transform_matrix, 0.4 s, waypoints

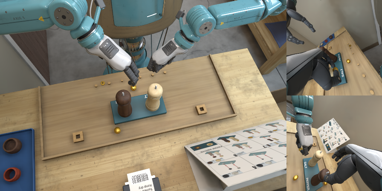R 419 -119 278, -2 8 -100, 78 62 4, 60, tips 15 9 124, 24 84 125, 6 85 125. L 361 24 156, 0 -2 -100, -31 95 -2, 5, tips 18 -32 107, 18 -60 108, 6 -44 65. Base. Camera 735 -155 819, -39 13 -91, 24 97 4
right matrix: -0.621 0.783 -0.020 0.419 0.780 0.620 0.085 -0.119 0.079 0.037 -0.996 0.278; gripper: 0.060; thumb: 0.015 0.009 0.124; index: 0.024 0.084 0.125; middle: 0.006 0.085 0.125
left matrix: -0.950 -0.312 0.005 0.361 -0.312 0.950 -0.016 0.024 0.001 -0.017 -1.000 0.156; gripper: 0.005; thumb: 0.018 -0.032 0.107; index: 0.018 -0.060 0.108; middle: 0.006 -0.044 0.065
base: 0.000 0.000 0.000

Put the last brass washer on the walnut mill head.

right matrix: -0.571 0.820 -0.050 0.379 0.812 0.572 0.115 -0.171 0.123 0.025 -0.992 0.204; gripper: 0.061; thumb: 0.016 0.010 0.124; index: 0.024 0.085 0.125
left matrix: -0.816 -0.578 0.003 0.424 -0.578 0.816 -0.016 0.000 0.007 -0.015 -1.000 0.205; gripper: 0.000; thumb: 0.018 -0.034 0.105; index: 0.019 -0.056 0.106; middle: 0.006 -0.045 0.065
